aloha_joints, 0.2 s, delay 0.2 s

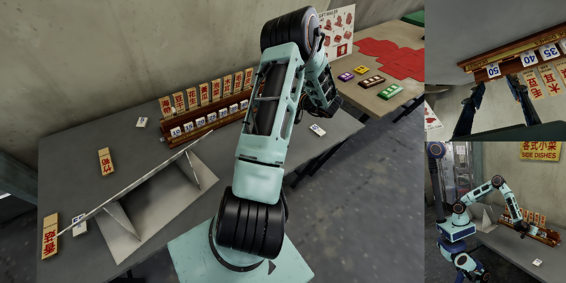R joints 42 54 -37 101 110 76 44, 454 -480 912, 88 -5 -48, 8 100 4, 59. Torso joints 332. Base. Camera -15 100 1460, 53 -29 -80, -48 -88 0
[0.726, 0.950, -0.643, 1.767, 1.922, 1.321, 0.774, 0.43, 0.332, 0.000, 0.000, 0.000]

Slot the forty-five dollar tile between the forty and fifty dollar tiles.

[0.638, 1.084, -0.967, 1.322, 1.272, 1.256, 1.435, 0.43, 0.332, 0.000, 0.000, 0.000]
